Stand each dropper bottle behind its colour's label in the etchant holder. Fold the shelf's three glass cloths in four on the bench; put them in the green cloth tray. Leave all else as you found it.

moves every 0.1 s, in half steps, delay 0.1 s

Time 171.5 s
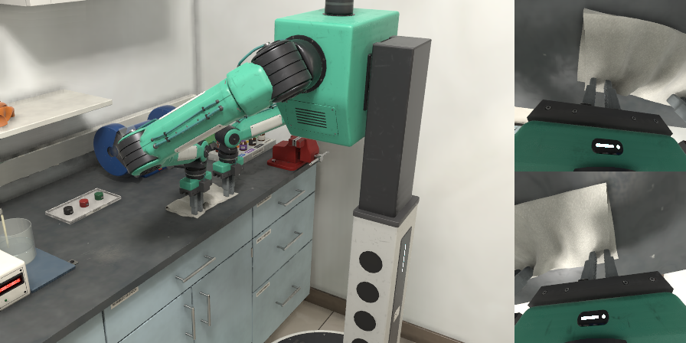C524 R476711683500600500564500577015e554637728 L451711647500600500554500584016e430625563

R503500503 L490500496500508500500
L490500496500510500500
R503502503 L489500494500510500500
R503500503 L487498494500510500500
R504500505 L488498496500510500500
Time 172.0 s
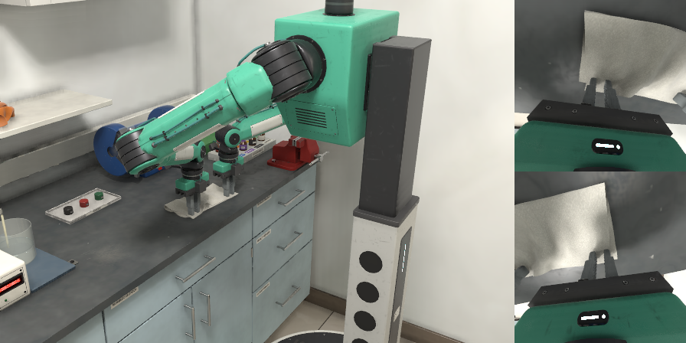C524 R476711683500600500564500577015e555636729 L448711646500600500560500580016e429623562

L488500498500510500500
R503500503 L488500498500512500500
R503500503 L488500498500512500500
R503500503 L489500500500512500500
R503500503 L491500499500510500500
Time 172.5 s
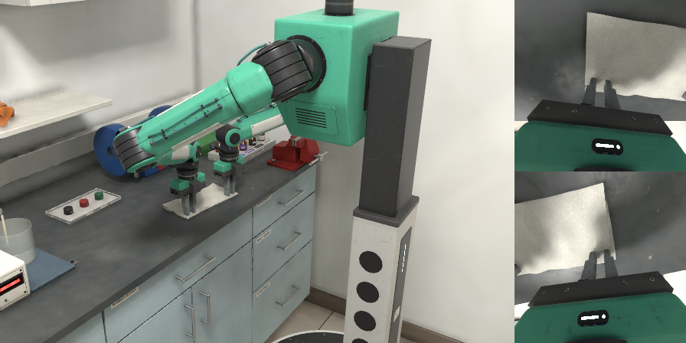C524 R476711684500600500564500577015e555636729 L445711646500600500568500573016e428622562

L494500500501506502500
hold
hold
hold
L501492497
L499484498
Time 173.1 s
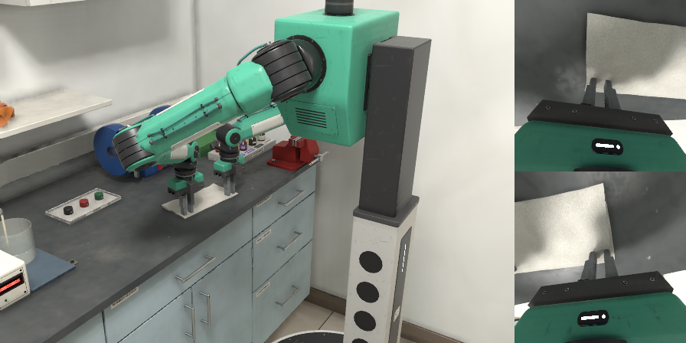C524 R476711685500600500564500577015e556636729 L443711646500600500572500569016e428621562

L500478500500498500500
L500474500500496500500
L494474502500496500500
L489480504499494498508
L481488507501494497500
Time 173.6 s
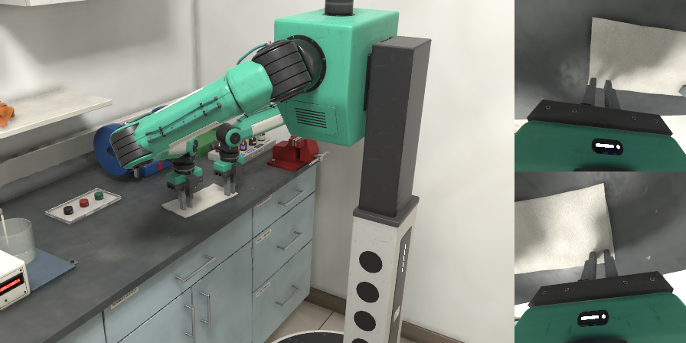C524 R476711685500600500564500577015e556636729 L442706646500600500570500571016e426619561

L473496508504494499514e495492504
L468502511504494499500
L468502511503494497503
L476500510503494497500
L483500507
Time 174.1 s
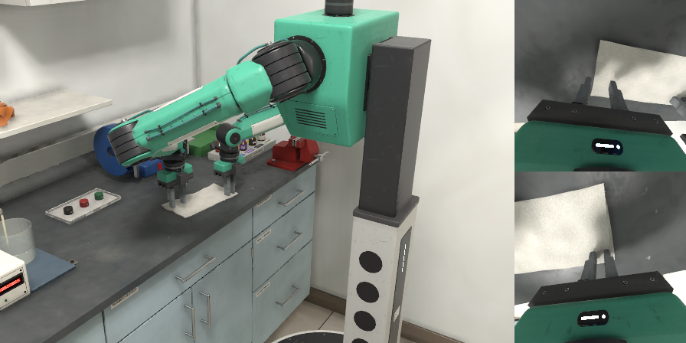C524 R476711685500600500564500577015e556636729 L435705649502600502566497575034e425618561

hold
L498498501
hold
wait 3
L501498497
L500498496
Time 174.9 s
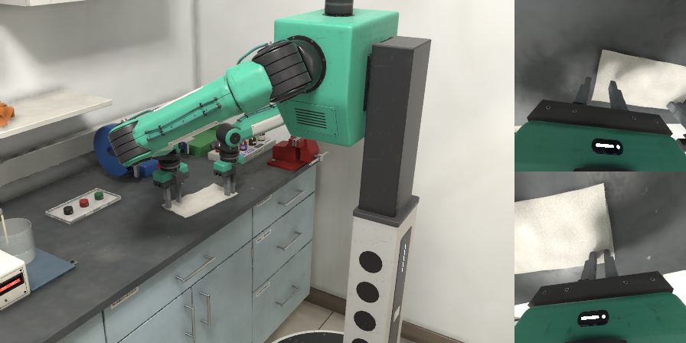C524 R476711685500600500564500577015e556636729 L432705650503600503565496576034e426618562

hold
hold
hold
L502502499
L503506501
L503510501
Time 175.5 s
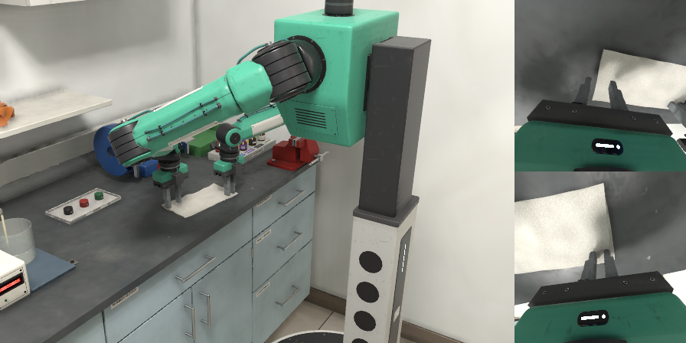C524 R476711685500600500564500577015e556636729 L432706650503600503565496576034e426618561

L504512500500502500500
L505514502
L505514502500502500500
L504512500500504500500
L504512500
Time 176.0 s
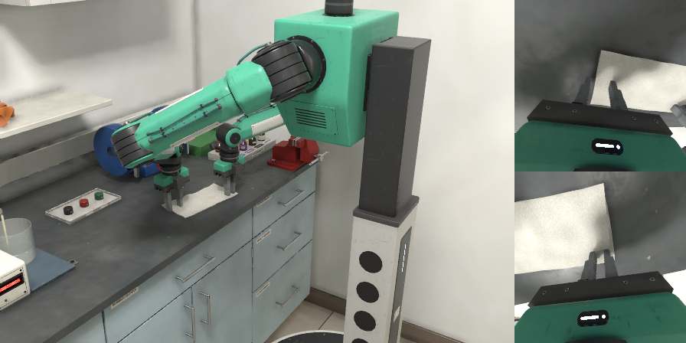C524 R476711685500600500564500577015e556636729 L433709650503600503566496575034e427620563

L504508500
L503506501
hold
hold
hold
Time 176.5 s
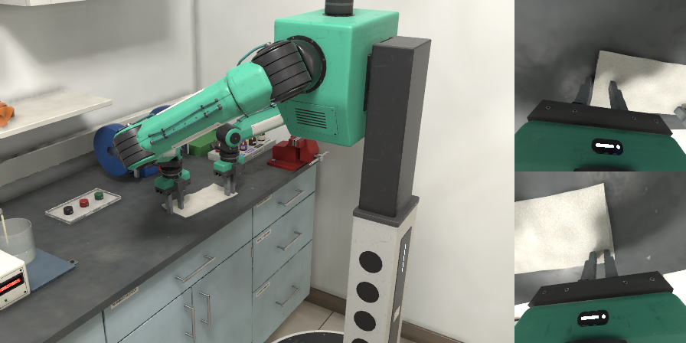C524 R476711685500600500564500577015e556636729 L433712651503600503567496574034e428621564

hold
L504500500501502502495
L505500502501502502490
L505500502500500500500
L505500502500500500494
L505500502500500500500
L505500502500500500494
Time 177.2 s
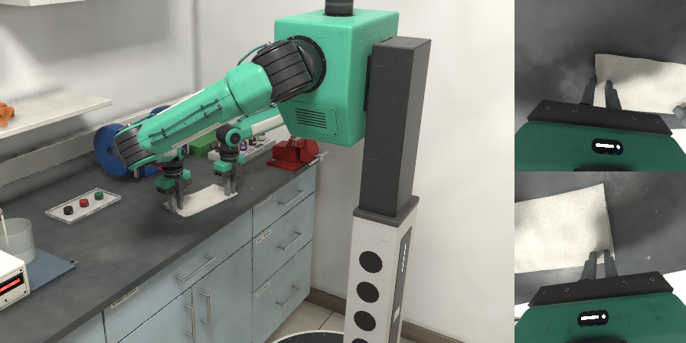C524 R476711685500600500564500577015e556636729 L434712652503600503567496574019e428621564

L506500504
hold
L503502501
hold
hold
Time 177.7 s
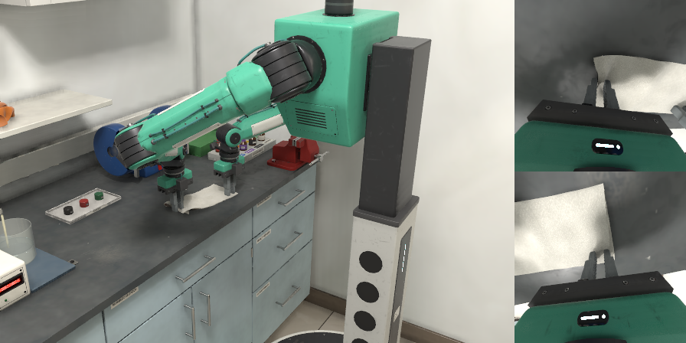C524 R476711685500600500564500577015e556636729 L435712653503600503567496574013e428622565

hold
hold
L504500500500500500493
L508500503500500500493
L506502504500498500495
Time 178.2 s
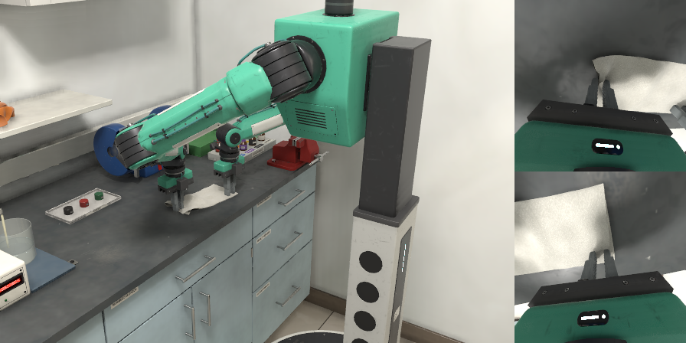C524 R476711685500600500564500577015e556636729 L435711653503600503568495574004e428622565

hold
hold
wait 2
R502490499 L502498499
R502478499 L502492499502500499500
R500466500 L502486499503500497500
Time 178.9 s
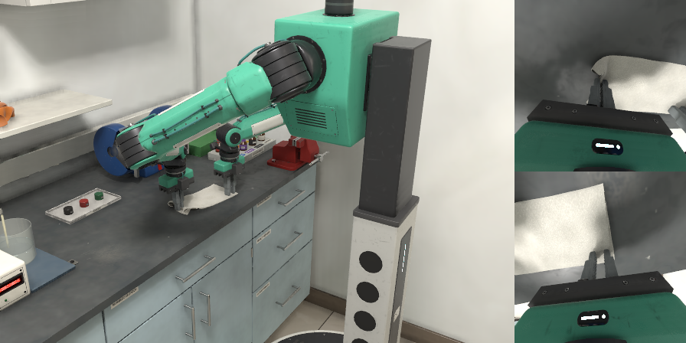C524 R477710685500600500564500577015e556636730 L436711654503600503567495574003e428622566

R502458499 L502482499505500496500e493490494
R504458500 L504482499505498496500
R509460505500498500506 L502480499505498496500
R516460519501488504500 L503480501505500496500
R526462533502478506506 L505482502505500496500
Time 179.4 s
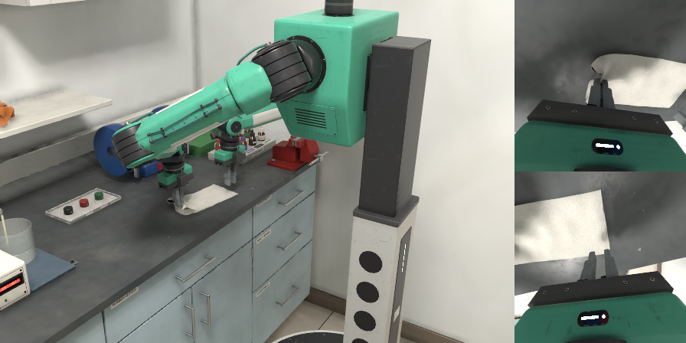C524 R477700686500600500564500577021e557633733 L436707654507600507566490575003e427620563

R533464539503474507500 L505482502505498496500
R535466540503472507505 L505480502
R535466540503472507500 L506480504502500499500
R533466541505474507505e547456531 L507480506503500497500
R533466541505474507500e549454530 L506482504
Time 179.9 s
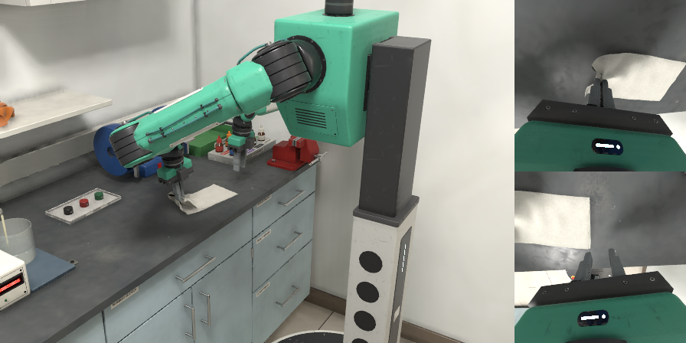C524 R485690696493600502543502590032e569623742 L437702655509599511565486574003e426619561

R535468540503472507505e552454527 L508482503502500499500
R535468540503472507500e556458523 L509480505502500499500
R533466539503474507503e554460517 L509480505
R527474530502480506500e541468512 L506486504502500499500
R519482520503488503500e526478507 L503490503
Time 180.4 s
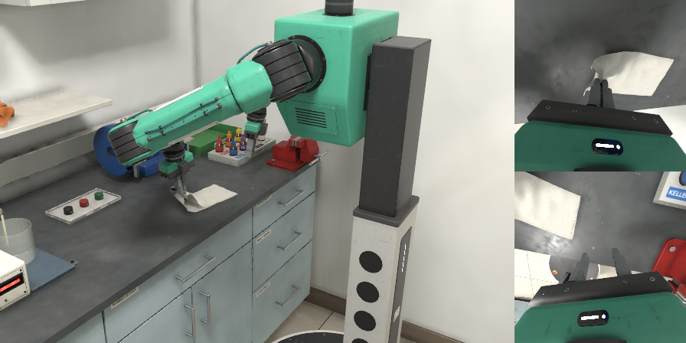C524 R495681708485599502518501598045e584611749 L439697657511599512565484574003e425617561

R510490509503494501500
L501496497
hold
hold
hold
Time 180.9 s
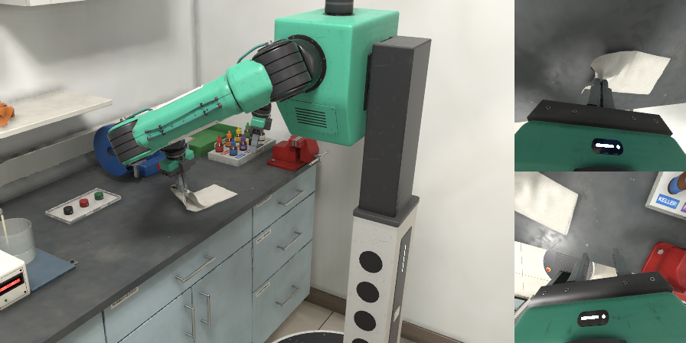C524 R497679711483599503512500599045e588607750 L439696657511599513565483574003e425617561

hold
R499498496
R498500494
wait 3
R499494503500498500500 L505492502
R495490509499494503500 L509486507498500501500
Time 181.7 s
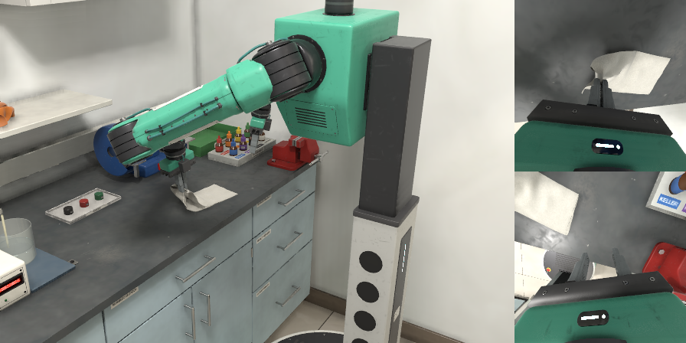C524 R497679711483599503512500599045e588608750 L439696657511599513565483574003e425617561

R493488514499490503500 L513482512495500504500
R490486517501488502500 L517478515495500504500
R488484518501488502500 L517476517495500504500
R488482518501488502500 L518478519495500504500
R488484518501488502500 L518482519495500504500
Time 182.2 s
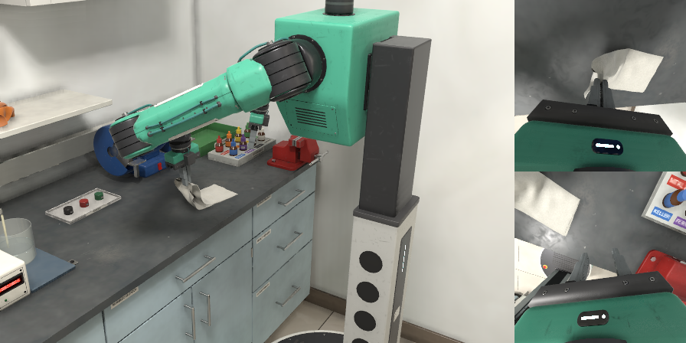C524 R494676715481598501503500600045e588605751 L443691661508599509565488575003e425615567

R488484520499488503500 L520484518494502507500
R488484520499488503500 L521486520494500507500
R490484517501488502500 L521488522493500505500
R490484517500488500500 L521490520493500505500e509490544
R488484518501488502500 L521494520494500507500
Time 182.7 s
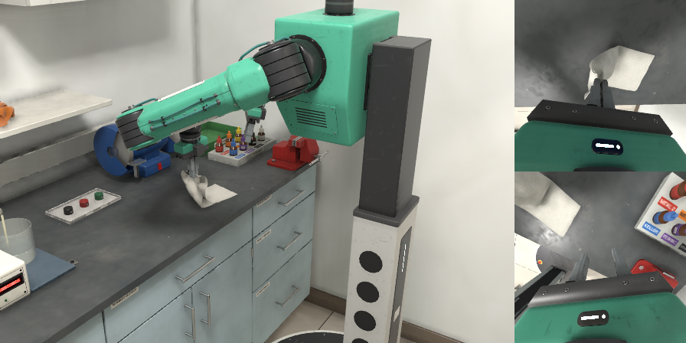C524 R491672721480598498491501600045e589603752 L448687668503600503566495575003e427614577

R488484518501488502500 L521496520494500507500
R490484517501488502500 L523500519494500507500
R488484518501488502500 L521504520494500507500
R488484518499488503500 L521506520494500507500
R488484518499488503500 L521508522494500507500
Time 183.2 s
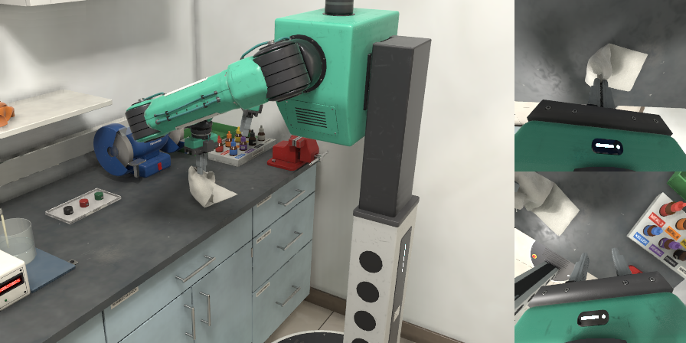C524 R487669727479598495480500598045e588601752 L454688674497600497566504575003e431613588

R490484517501490502500 L521510522494500507500
R490484517501488502500 L521510520494500507500
R488484518501488502500 L520512518493500505500
R488484518501488502500 L517514517493500505500
R490484517501488502500 L517516515496500506500
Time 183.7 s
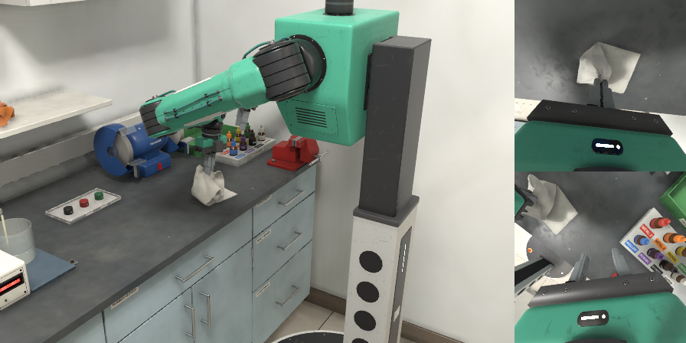C524 R484665732478597492469500595045e587599753 L459691681492599490565513575003e437614600

R490484517500488500500 L516516513498500505500
R488482518501488502500 L515518511497500503500
R488482518499488503500 L513520512495500504500e525502531
R490484517499488503500e488492503 L513518512495500504500
R493488514501492502500 L510512509
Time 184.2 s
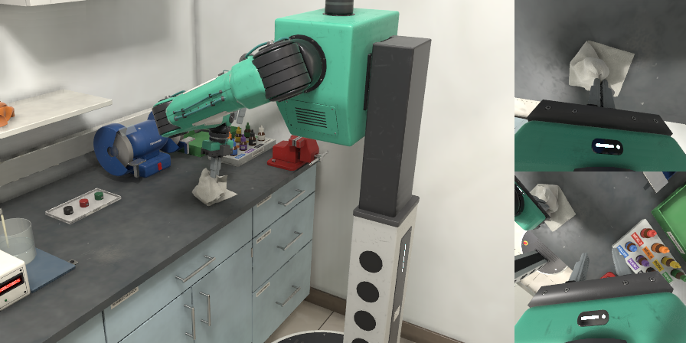C524 R480661738477597489458500591045e585598753 L463697685488598486565519574003e444616608

R494490507500494500500 L506510504499500503500
L504504500
R499496498
hold
hold
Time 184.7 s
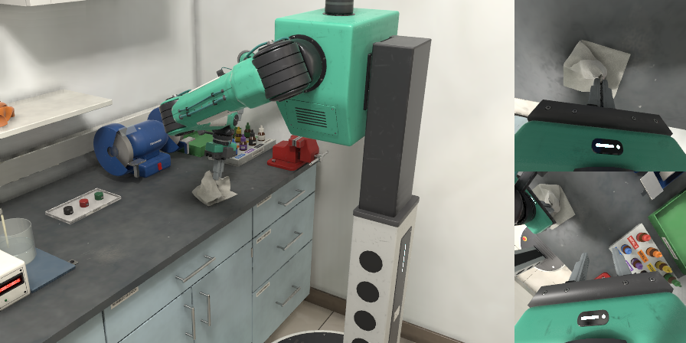C524 R479659741477597487453500588045e584596754 L465699687486598484564521574003e447616611

hold
hold
L499498496
hold
L500498496
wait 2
L497492493502500499500
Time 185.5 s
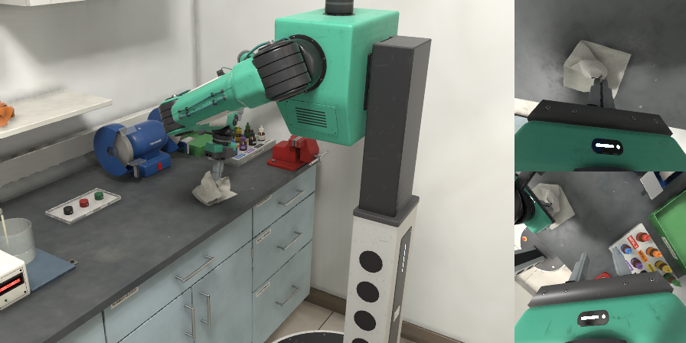C524 R479659741477597488453500588045e584596754 L464699687486598484564521574003e447616611

L493486488503500497500
L488480485505500496500
L486476482505500496500
L486474480505500496500
L484474481505500496500
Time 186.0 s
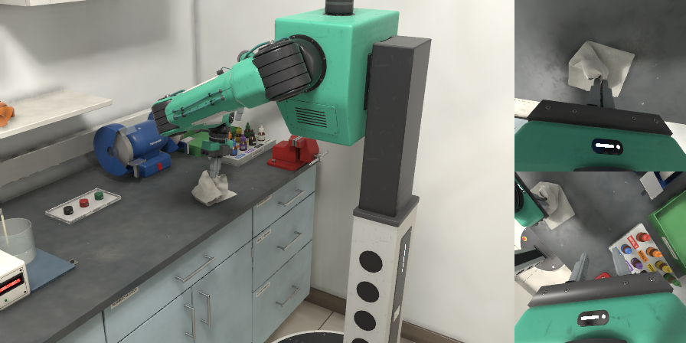C524 R479659741477597488453500588045e584596754 L462695684489599487565517574003e442615606

L484476481506500493500
L485478478506500493500
L484480476507500495500
L482482477507500495500
L481486475506500493500
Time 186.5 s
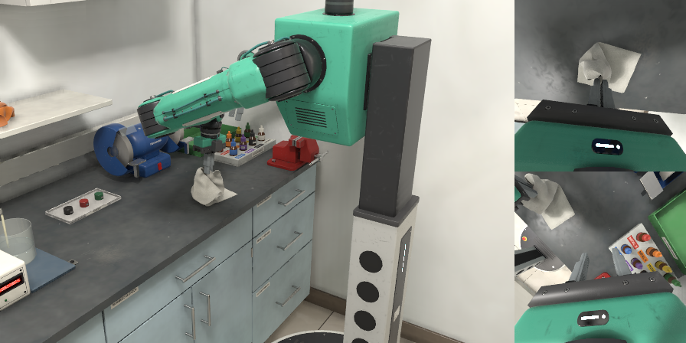C524 R479659741477597488453500588045e584596754 L458689679494600493566509575003e435613596

L481488475506500493500
L479488474506500493500
L479490474506500493500e480492465
L481494473507500495500
R501498497 L481494475507500495500
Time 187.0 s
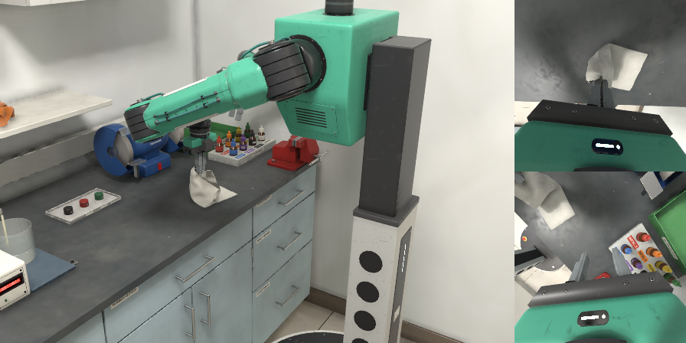C524 R479659741477597488453500588045e584597754 L452686672500600499566501575003e429612585

L481498475506500493500
L481504475506500493500
L480508476508500493500
L480510476509500494500
L481512473507500495500
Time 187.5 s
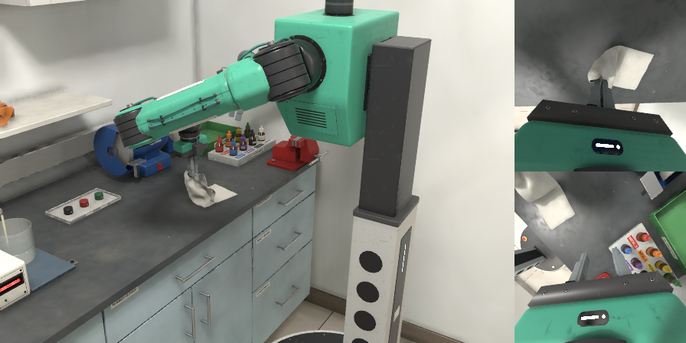C524 R479659741477597488453500588045e584597754 L446687666505600506566492575003e426613574

L481512475506500493500
L482512477506500493500
L482514477507500495500
L483518479505500496500
L486520480503500497500
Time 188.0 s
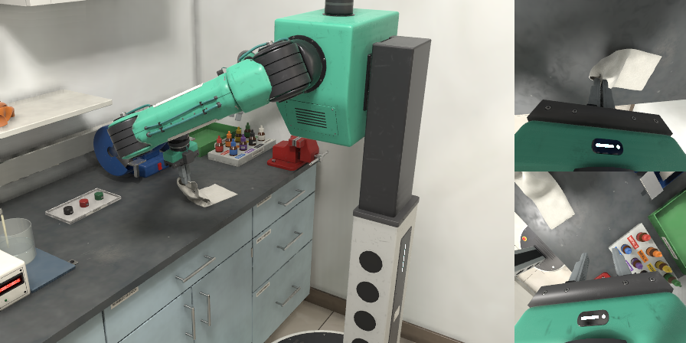C524 R479659741477597488453500588045e584597754 L441691660511599512565484574003e425615564

L489520483504500499500
L489520483
L487522484502500499500e501504491
L488524485e502504493
L490522485502500499500e503508492
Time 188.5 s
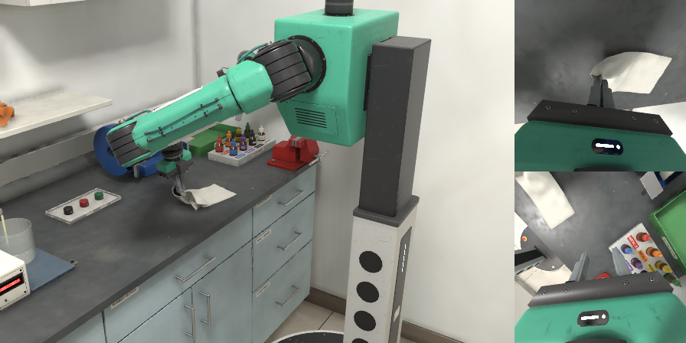C524 R479659741477597488453500588045e584597754 L437697655513598514565481574003e425617559

L490522485502500499500e505510491
L493518488e504508494
L494510491502500499500
hold
hold
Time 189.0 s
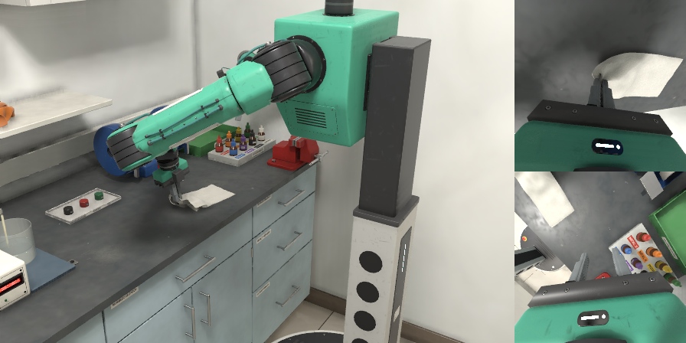C524 R479659741477597488453500588045e584597754 L435703653513598515565480573003e426619556

hold
L502490499
L504480500498500501500
L504472500497500503500
L505466502495500504500
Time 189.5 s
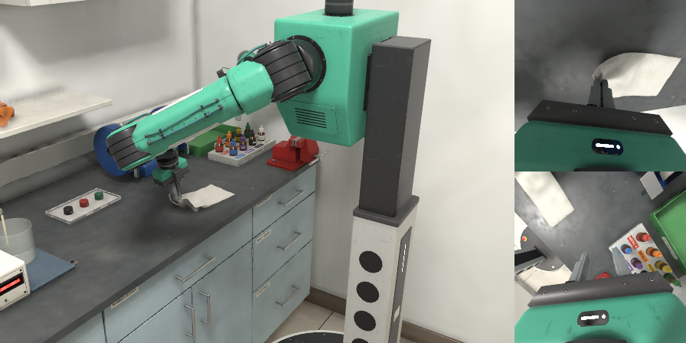C524 R479659741477597488453500588045e584597754 L435701653513598515565480574003e425618556

L505464502495500504500
L506462504495500504500
L506462504493500505500
L508464503493500505500
L509464505494500507500
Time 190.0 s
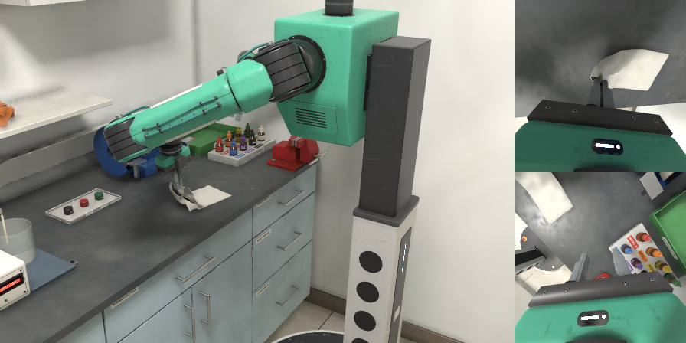C524 R479659741477597488453500588045e584597754 L436691654509599510565487575003e423614559

L509464505494500507500e494478522
L509464505493500505500e494478524
L507464506493500505500e496482523
L507464506494500507500e496480523
L509464505494500507500
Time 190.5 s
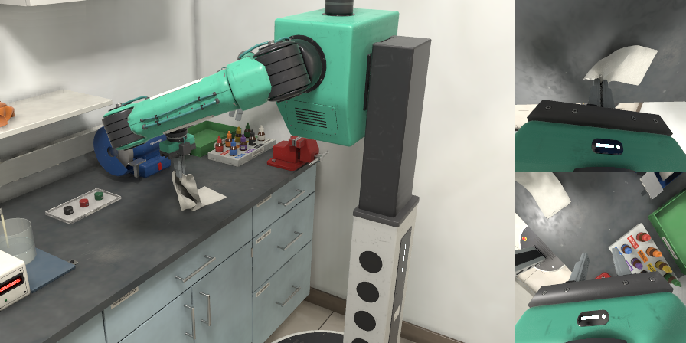C524 R479659741477597488453500588045e584597754 L438682656504600504566495575003e422608565

L507472502495500504500
L504480500496500501500
hold
hold
hold
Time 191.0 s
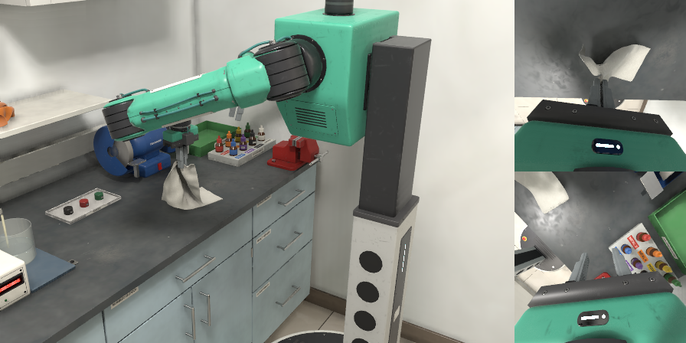C524 R479659741477597488453500588045e584596754 L439675658500600500566500575003e421605568

L501498497
hold
hold
hold
hold
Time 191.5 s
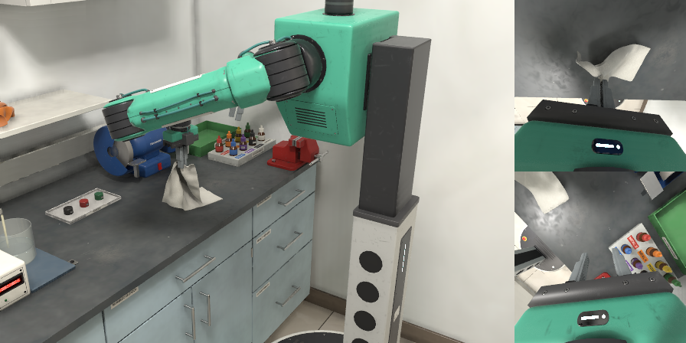C524 R479659741477597488453500588045e584596754 L439675658500600500566500575003e421605568

hold
hold
hold
hold
hold
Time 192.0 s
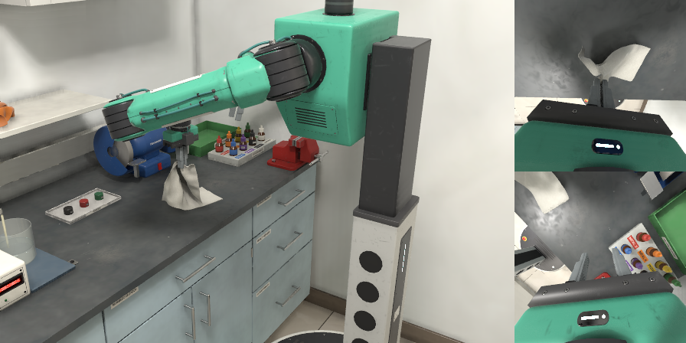C524 R479659741477597488453500588045e584596754 L439675658500600500566500575003e421605568

hold
hold
hold
hold
hold
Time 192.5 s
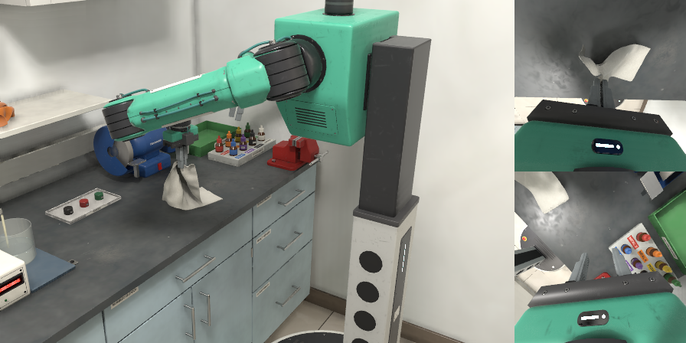C524 R479659741477597488453500588045e584596754 L439675658500600500566500575003e421605568

hold
hold
hold
hold
hold
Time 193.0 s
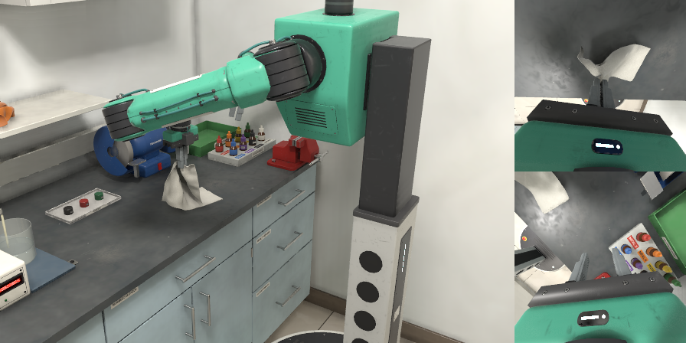C524 R479659741477597488453500588045e584596754 L439675658500600500566500575003e421605568

hold
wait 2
L495502493
L490504487502502499500
L484508483504502499500
L481510480505502496500
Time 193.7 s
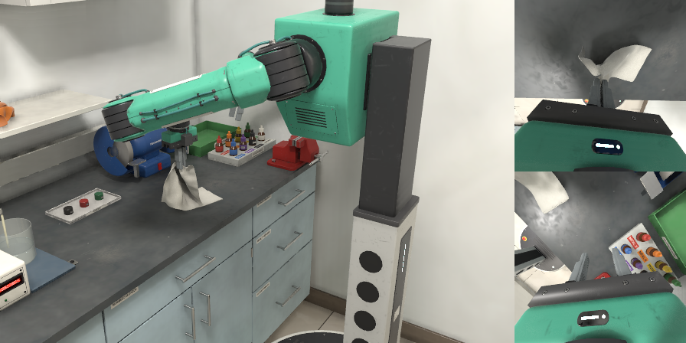C524 R479659741477597488453500588045e584596754 L438676657501600500566500575003e421605567

L480512478505502496500
L480512478505502496500
L479512480505504496500
L479512480505504496500
L479512478
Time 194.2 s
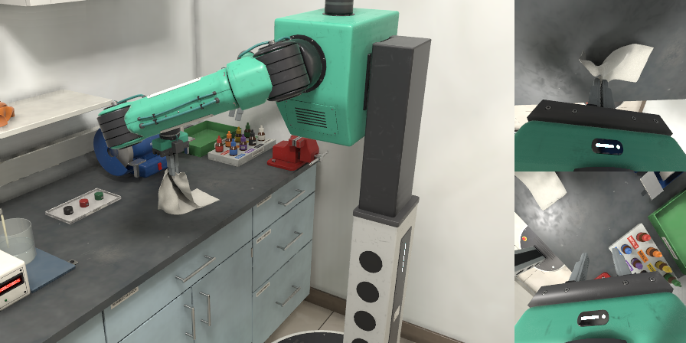C524 R479659741477597488453500588045e584596754 L433680652504600504568494573003e421607559

L480512478504502499500
L481514480505502496500
L482518481505502496500
L483520483505502496500
L485520484e501504487
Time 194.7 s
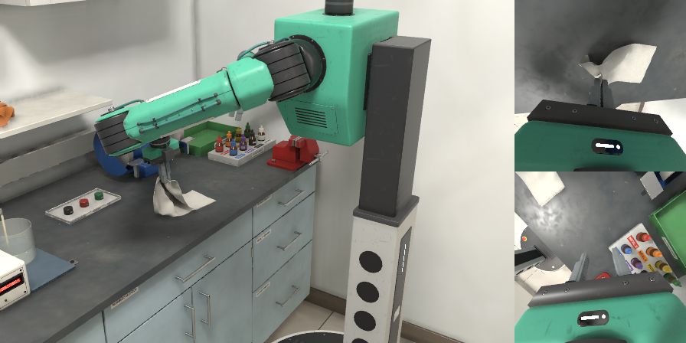C524 R479659741477597488453500588045e584596754 L427684646508599508569489571003e421608552

L486522486503500497500e501504491
L486522486505500496500
L487524484505502496500
L485522484505502496500
L486522486505500496500
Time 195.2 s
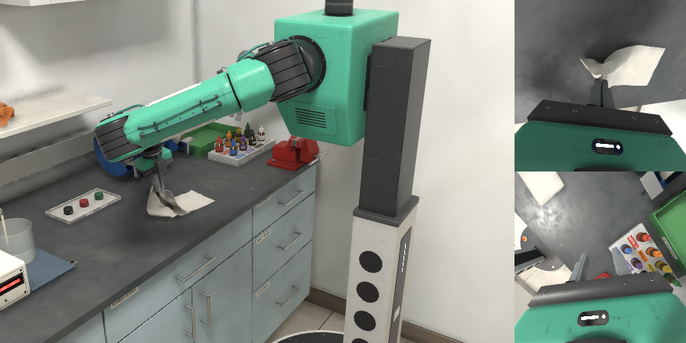C524 R479659741477597488453500588045e584597754 L423691643512599511570484570003e422610548

L486522486
L489518487504500499500
L494510491
L498504494
hold
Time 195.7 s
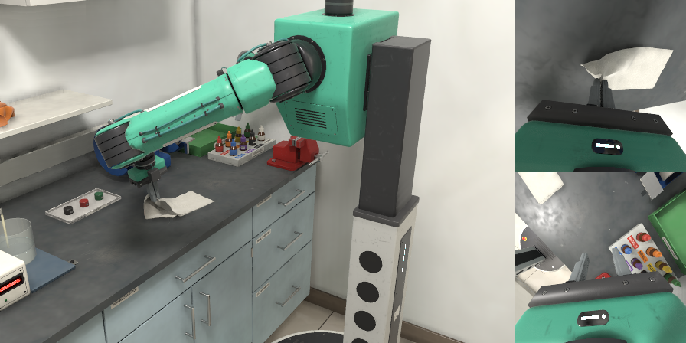C524 R479659741477597488453500588045e584597754 L419696640514598514569480569003e423613545

hold
hold
L499504496
L498512494
L499518492
L498522490498502501500
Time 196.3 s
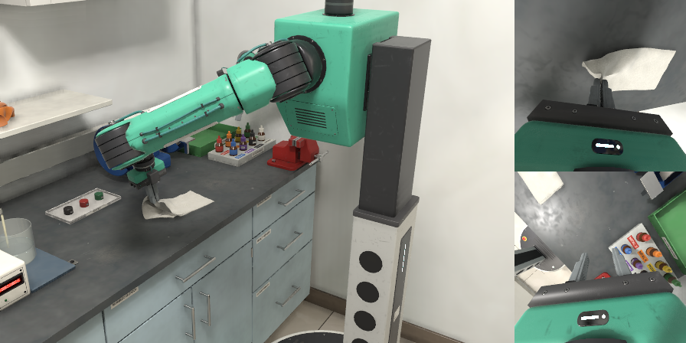C524 R479659741477597488453500588045e584597754 L419698639514598514569480569003e423614545

L496524491
L496524491499500503500
L496524491
L496524491499500503500
L497518493
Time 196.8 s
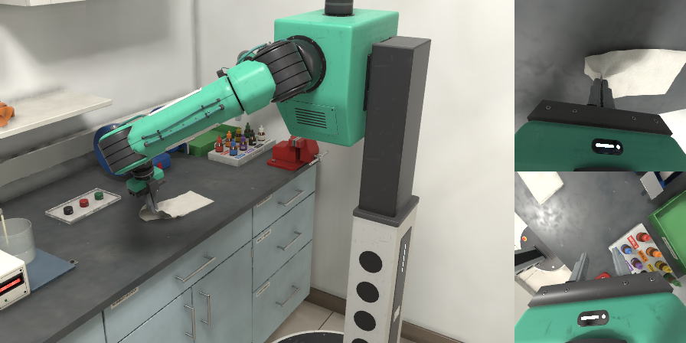C524 R479659741477597488453500588045e584597754 L418705637513598513570482569003e424616545

L500512496498500501500
L501506497
hold
hold
L501498497500500500533
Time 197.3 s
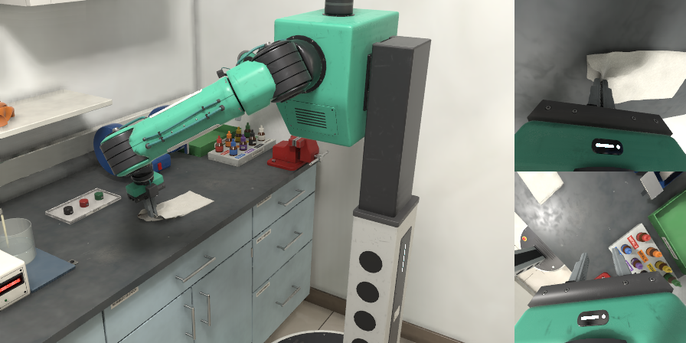C524 R479659741477597488453500588045e584597754 L417708636512599512570483569003e425618546

hold
hold
hold
hold
hold
L499490496499500503500e495490504
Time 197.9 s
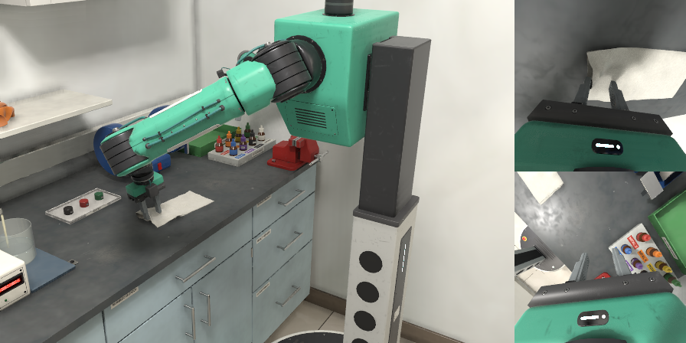C524 R479659741477597488453500588045e584597754 L417708636512599512570483569036e425618546

L498482494497500503500e493486505
L500476494495500504500e493486505
L500470494496500506500
L497468493494500507500
L499466492492498507500
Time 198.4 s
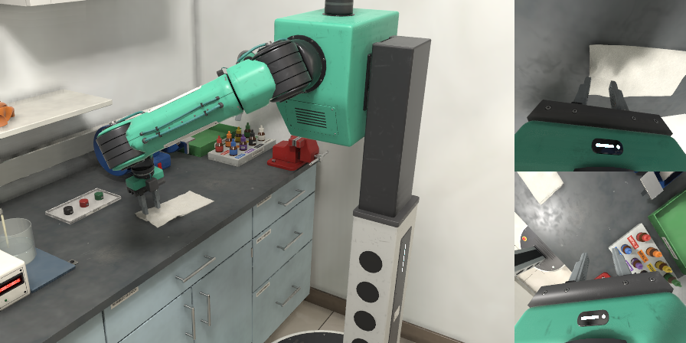C524 R479659741477597488453500588045e584597754 L416703635508599508571488570036e423614545

L500460494494496507500
L500454494494496507500
L502452493493496505500
L502454493493496505500
L502462493495496504500
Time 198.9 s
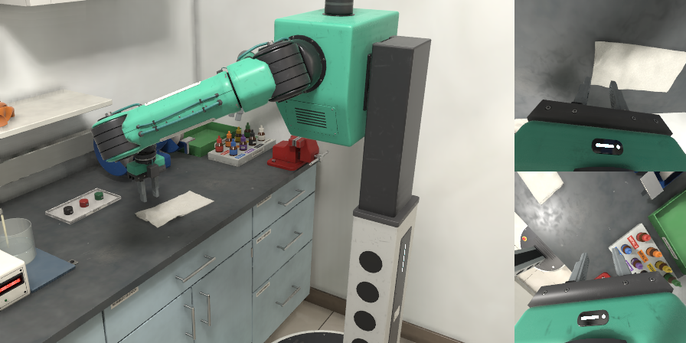C524 R479659741477597488453500588045e584597754 L416691634502600502569497573036e421608545

L500472496497498503500
hold
L501496497
hold
hold
R497504486502508499500 L497494493501502502500
